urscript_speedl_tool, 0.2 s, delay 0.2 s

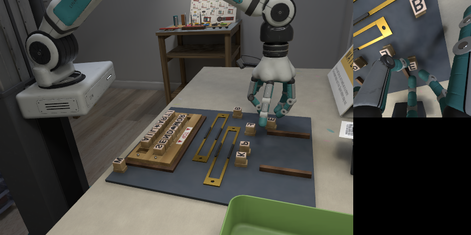R 221 348 684, -3 100 -6, 99 2 -15, 28, tips 0 -22 147, 113 -37 129, 13 17 146, -13 18 147, -112 -36 129. Base. Camera 408, -4 45 89, 100 10 0

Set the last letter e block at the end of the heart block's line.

speedl(in_tool([0.006, 0.001, 0.045, 0.00, 0.00, 0.00]), a=5)
rq_move(210)
set_thumb([0.000, 0.000, 0.000])
set_index([0.000, 0.000, 0.000])
set_middle([0.000, 0.000, 0.000])
set_ring([0.000, 0.000, 0.000])
set_little([0.000, 0.000, 0.000])
set_base([0.000, 0.000, 0.00])
